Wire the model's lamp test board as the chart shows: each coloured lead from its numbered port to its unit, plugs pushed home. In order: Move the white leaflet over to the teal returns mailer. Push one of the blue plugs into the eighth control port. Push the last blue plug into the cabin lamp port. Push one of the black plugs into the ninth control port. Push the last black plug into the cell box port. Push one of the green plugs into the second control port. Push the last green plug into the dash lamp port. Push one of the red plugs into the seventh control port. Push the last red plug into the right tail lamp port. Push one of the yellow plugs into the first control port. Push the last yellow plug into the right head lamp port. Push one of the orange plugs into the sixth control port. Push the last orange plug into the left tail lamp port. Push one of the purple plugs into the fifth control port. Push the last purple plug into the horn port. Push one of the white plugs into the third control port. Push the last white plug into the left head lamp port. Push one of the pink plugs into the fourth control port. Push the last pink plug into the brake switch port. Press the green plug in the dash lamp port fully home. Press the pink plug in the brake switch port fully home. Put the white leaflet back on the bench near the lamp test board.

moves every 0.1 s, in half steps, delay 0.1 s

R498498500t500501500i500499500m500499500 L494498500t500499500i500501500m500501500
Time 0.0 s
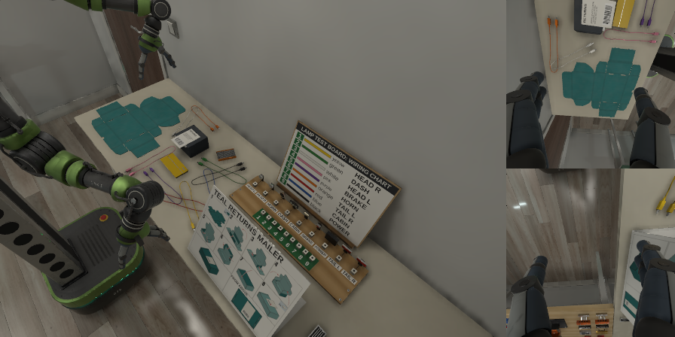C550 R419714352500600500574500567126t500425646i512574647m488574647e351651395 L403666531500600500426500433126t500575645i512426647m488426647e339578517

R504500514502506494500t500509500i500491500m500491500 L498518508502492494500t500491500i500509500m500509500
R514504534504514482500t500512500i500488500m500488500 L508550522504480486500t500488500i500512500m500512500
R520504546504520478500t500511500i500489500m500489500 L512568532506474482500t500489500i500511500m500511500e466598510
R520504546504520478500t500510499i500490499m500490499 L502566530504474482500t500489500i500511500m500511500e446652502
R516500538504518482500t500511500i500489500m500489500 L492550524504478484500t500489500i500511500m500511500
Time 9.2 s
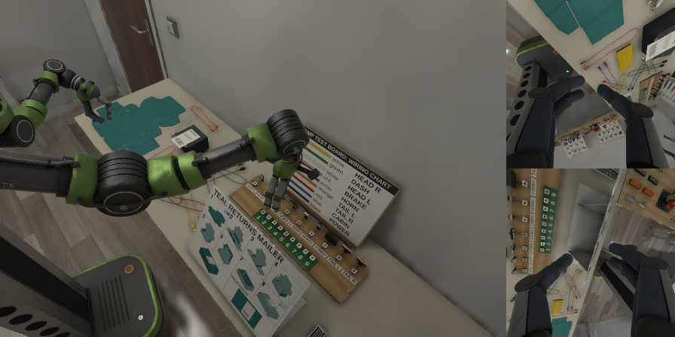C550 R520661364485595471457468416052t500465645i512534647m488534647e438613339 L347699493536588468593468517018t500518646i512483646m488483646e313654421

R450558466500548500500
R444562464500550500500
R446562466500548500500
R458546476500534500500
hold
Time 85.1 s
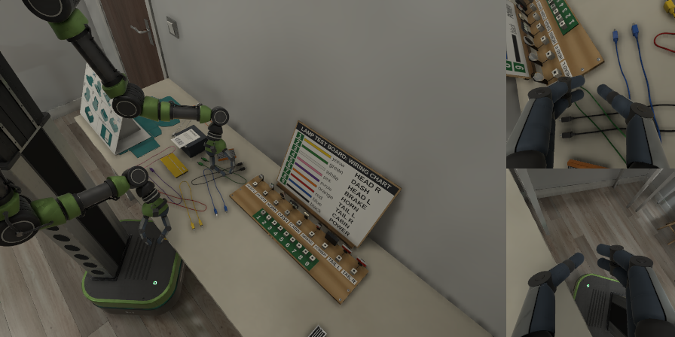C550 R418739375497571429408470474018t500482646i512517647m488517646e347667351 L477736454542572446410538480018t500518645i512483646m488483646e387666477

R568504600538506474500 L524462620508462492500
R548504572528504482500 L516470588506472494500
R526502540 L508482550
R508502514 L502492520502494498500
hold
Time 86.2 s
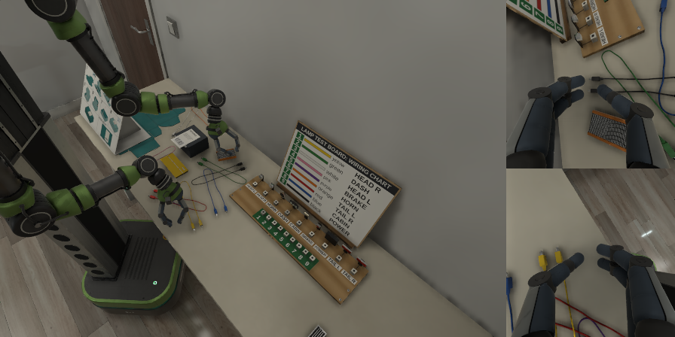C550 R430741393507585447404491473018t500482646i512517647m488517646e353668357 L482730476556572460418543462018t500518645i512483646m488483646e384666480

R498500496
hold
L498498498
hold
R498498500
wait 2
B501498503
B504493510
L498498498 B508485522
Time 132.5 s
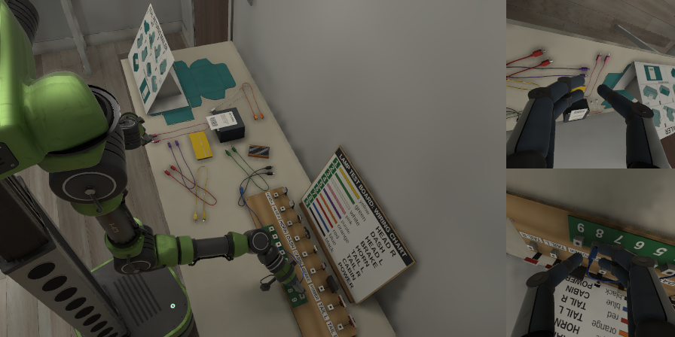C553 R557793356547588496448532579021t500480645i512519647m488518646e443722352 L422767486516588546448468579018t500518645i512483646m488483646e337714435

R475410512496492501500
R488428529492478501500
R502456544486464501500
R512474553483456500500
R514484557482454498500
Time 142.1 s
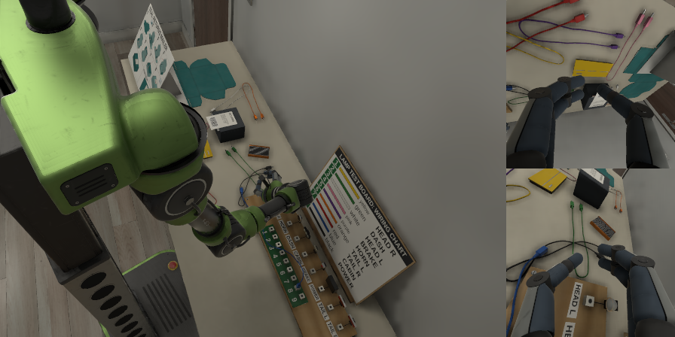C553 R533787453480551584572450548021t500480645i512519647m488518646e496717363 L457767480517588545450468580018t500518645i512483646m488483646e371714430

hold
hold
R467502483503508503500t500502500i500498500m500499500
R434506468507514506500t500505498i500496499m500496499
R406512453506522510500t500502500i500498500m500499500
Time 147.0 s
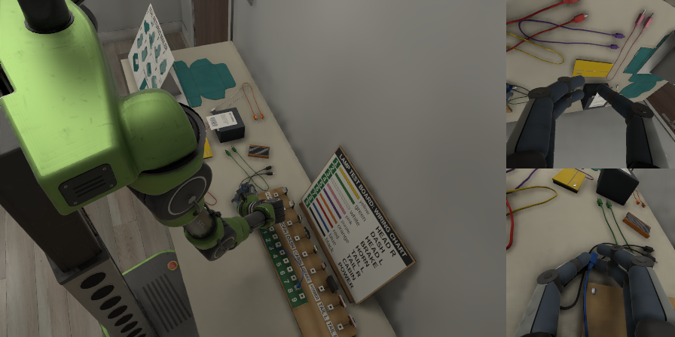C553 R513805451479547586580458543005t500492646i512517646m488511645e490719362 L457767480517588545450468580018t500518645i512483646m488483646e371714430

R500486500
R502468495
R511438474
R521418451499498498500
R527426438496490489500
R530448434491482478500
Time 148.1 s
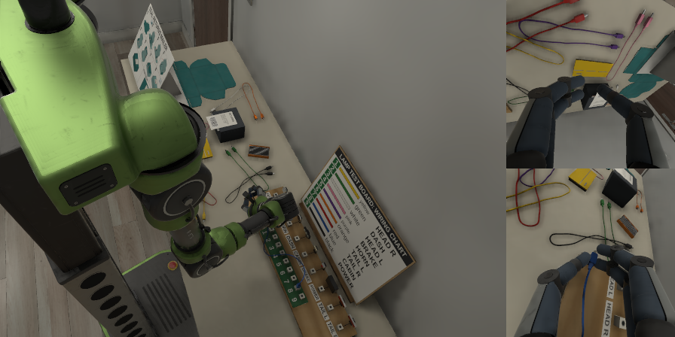C553 R521790436476558578564449558005t500492646i512517646m488511645e482721351 L457767480517588545450468580018t500518645i512483646m488483646e371714430

R534488439476474466500
R537490440475474465500
R538490444475474465500
R539490446475474465500
R540488448475474465500
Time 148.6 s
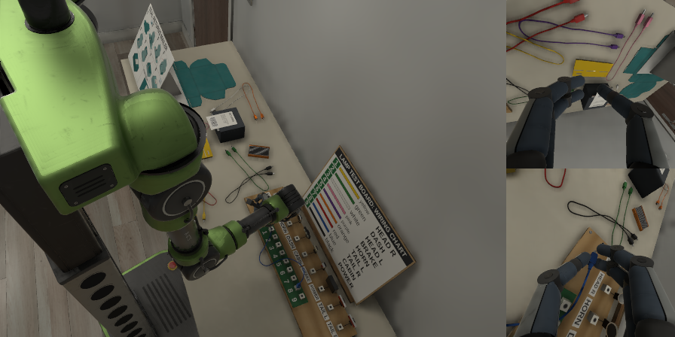C553 R528789424479575563539447575005t500492646i512517646m488511645e480722350 L457767480517588545450468580018t500518645i512483646m488483646e371714430

R539488450475474465500
R539486452476474466500
R538486455476474466500
R538486455474472467500
R540486459474472467500
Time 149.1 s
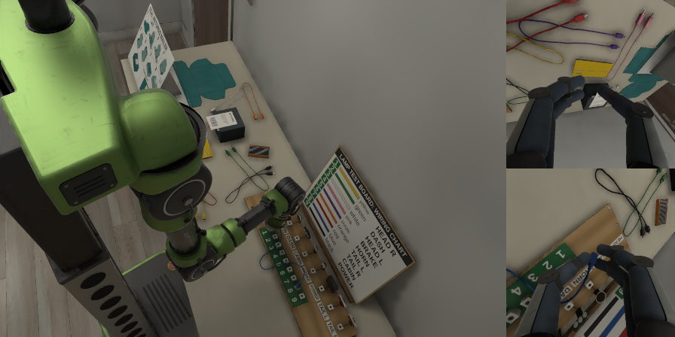C553 R536787414488587547513454588005t500492646i512517646m488511645e479722349 L457767480517588545450468580018t500518645i512483646m488483646e371714430

R540486459476470466500
R540486460477470468500
R540486460477470468500
R541484462477470468500
R541484462476470466500
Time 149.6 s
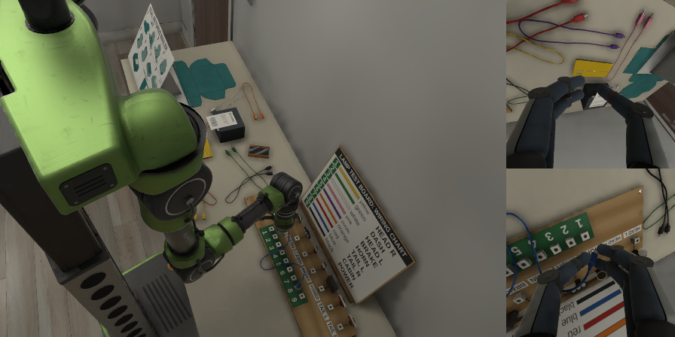C553 R545785406500595531486469594005t500492646i512517646m488511645e477722348 L457767480517588545450468580018t500518645i512483646m488483646e371714430

R542486460476472466500
R541486458476472466500
R541486458476472466500
R541486456476472466500
R541488456476472466500
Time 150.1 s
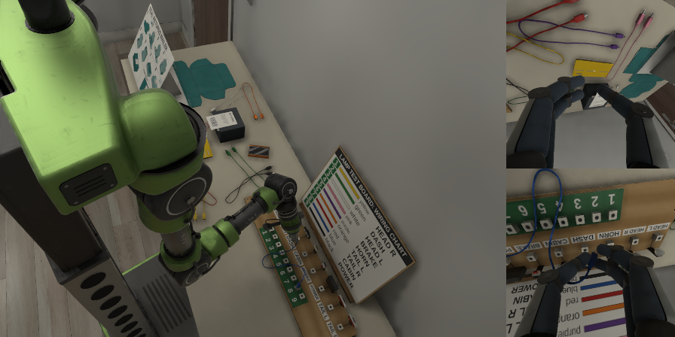C553 R554782398517597518463490592005t500492646i512517646m488511645e475722346 L457767480517588545450468580018t500518645i512483646m488483646e371714430

R538488455476472466500
R536488456476470466500
R534488455477470468500
R530490456477470468500
R525492460478472470500
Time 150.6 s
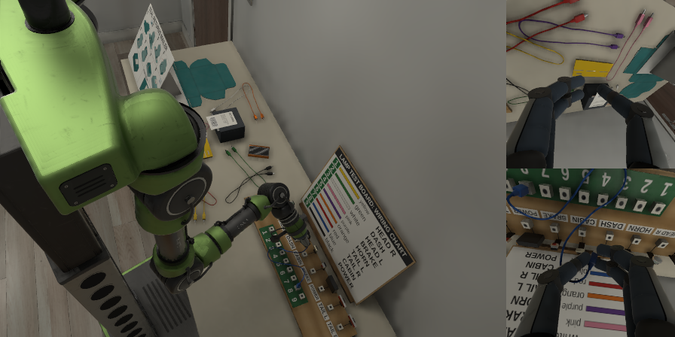C553 R562780389535593508446514583005t500492646i512517646m488511645e470722341 L457767480517588545450468580018t500518645i512483646m488483646e371714430

R517494472483478479500
hold
hold
hold
R499500498499500498500
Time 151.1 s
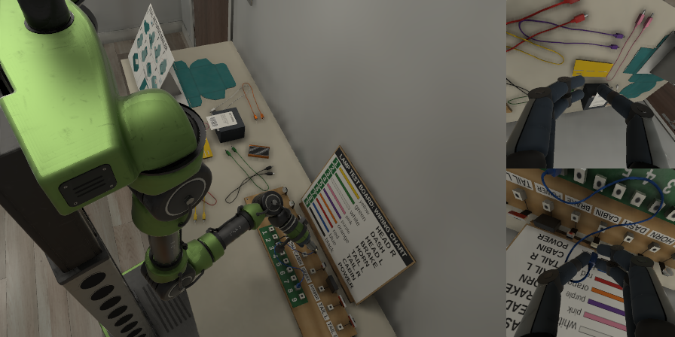C553 R566778384546588504438530573005t500492646i512517646m488511645e466721338 L457767480517588545450468580018t500518645i512483646m488483646e371714430

hold
hold
R498522501
R499546503
R501566504
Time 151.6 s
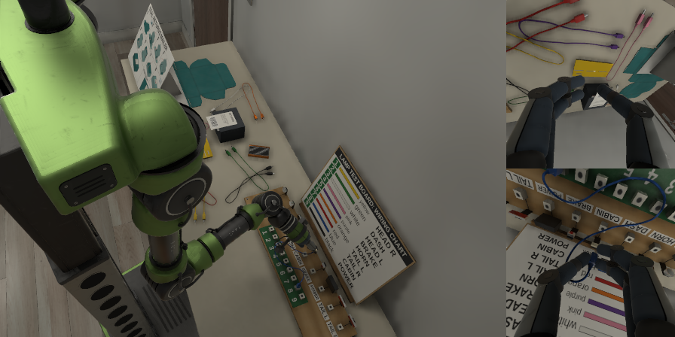C553 R566779384547588504438530573005t500492646i512517646m488511645e466721337 L457767480517588545450468580018t500518645i512483646m488483646e371714430

R501570504
R501552502
hold
hold
hold
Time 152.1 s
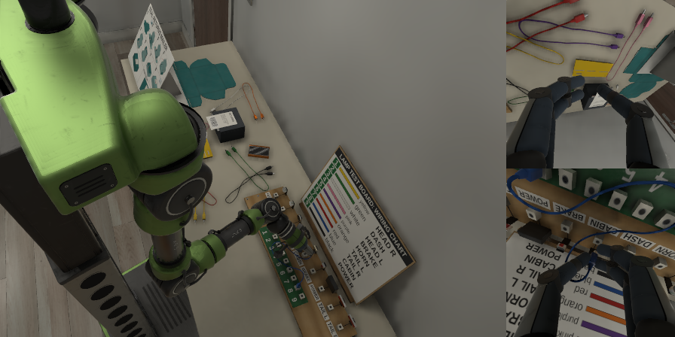C553 R566790384547588503438530572005t500492646i512517646m488511645e468722340 L457767480517588545450468580018t500518645i512483646m488483646e371714430

hold
R499506498501500502500
R499514496499500503500
R499520496
R499520496
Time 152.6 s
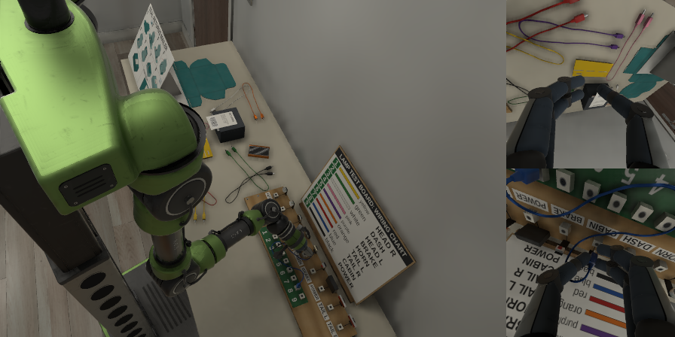C553 R566792384546588503438530572005t500492646i512517646m488511645e468722340 L457767480517588545450468580018t500518645i512483646m488483646e371714430

R499518498
R499516498
R499516498
R499516498
R501516497
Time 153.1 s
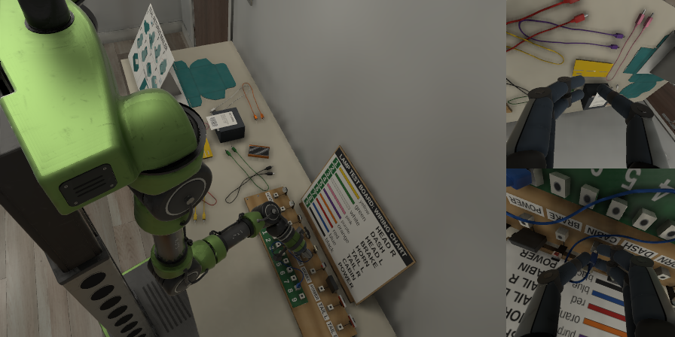C553 R566795384546589503438530572005t500492646i512517646m488511645e469722341 L457767480517588545450468580018t500518645i512483646m488483646e371714430

R500516496
R499514496
hold
R497512499
R498512501
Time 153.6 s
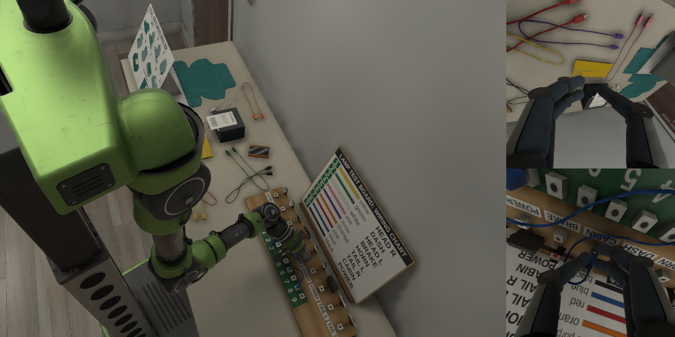C553 R566796384547588504438530572005t500492646i512517646m488511645e469722341 L457767480517588545450468580018t500518645i512483646m488483646e371714430

R500512500
R503512501
R506512498
R505514496
R502514495
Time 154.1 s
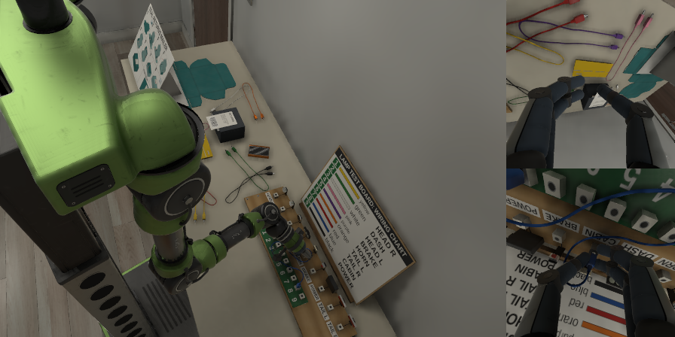C553 R566797384547588503438530572005t500491646i512517646m488510644e470722341 L457767480517588545450468580018t500518645i512483646m488483646e371714430

R498514494
hold
R499512496
hold
hold
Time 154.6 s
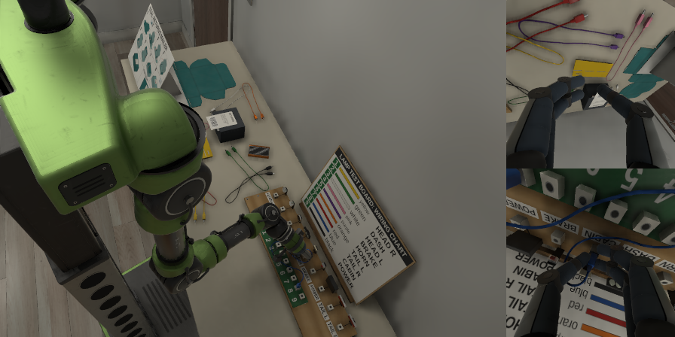C553 R567798384547588503438530572005t500491646i512517646m488510644e470722342 L457767480517588545450468580018t500518645i512483646m488483646e371714430

R499502498
R499496498
hold
R499496498
hold
hold
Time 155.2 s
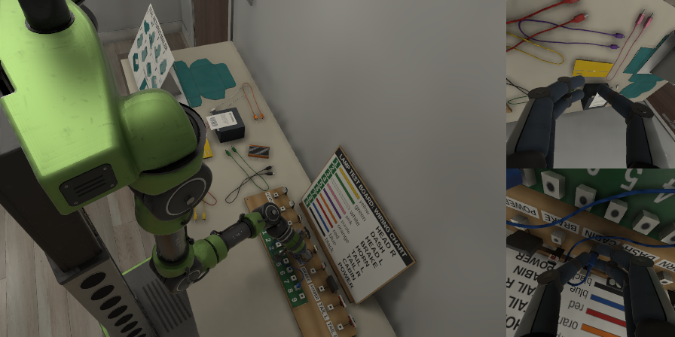C553 R567798384546589503438530572005t500491646i512517646m488510645e470722341 L457767480517588545450468580018t500518645i512483646m488483646e371714430

Rt500510496m500484493
Rt500503499m500494498
Rt500499500i500501500m500501500
Rt500498500i500503500m500502500
Rt500497500i500504500m500503500
Rt500496500i500505500m500504500
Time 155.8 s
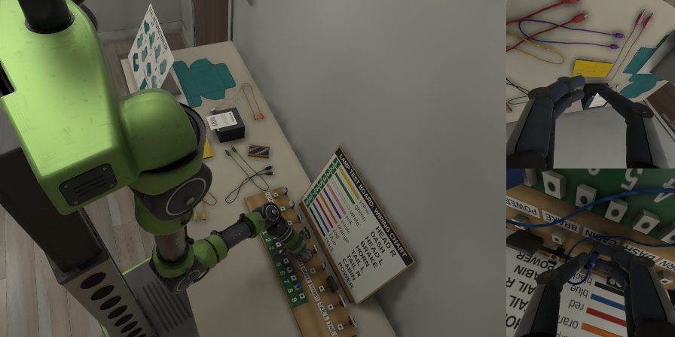C553 R567797384546589503438530572009t500489647i512519646m488513645e470722341 L457767480517588545450468580018t500518645i512483646m488483646e371714430

Rt500489499i500504500m500507500
R498500501t500492499i500501500m500507501
Ri500497500m500503501
Ri500496500m500500501
hold
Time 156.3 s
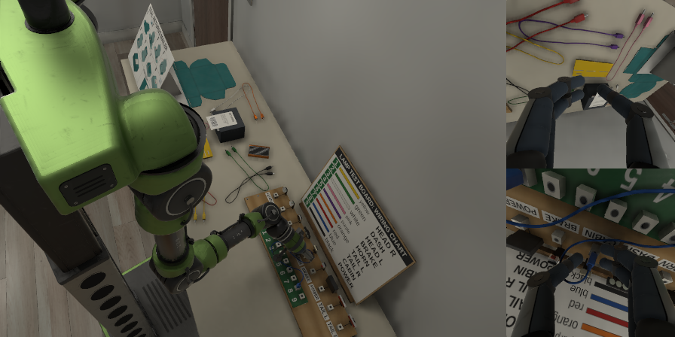C553 R566797384546589503438530572023t500480646i512521646m488520646e470722341 L457767480517588545450468580018t500518645i512483646m488483646e371714430

hold
R499498498
R497492499
R495482498
R488466498
R482448498
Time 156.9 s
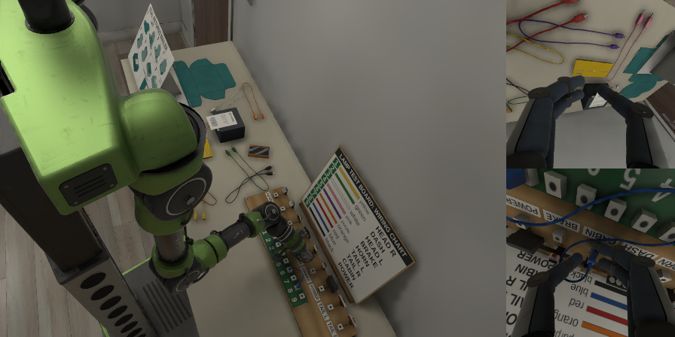C553 R566796384546589503438530572022t500480646i512519646m488519646e470722341 L457767480517588545450468580018t500518645i512483646m488483646e371714430

R476422499
R470406501503502501500
R475418512511510506500 L497498499503502503500
R482444526523518510500 L496496501508506503500
R488470541531526514500 L496496501511508506500
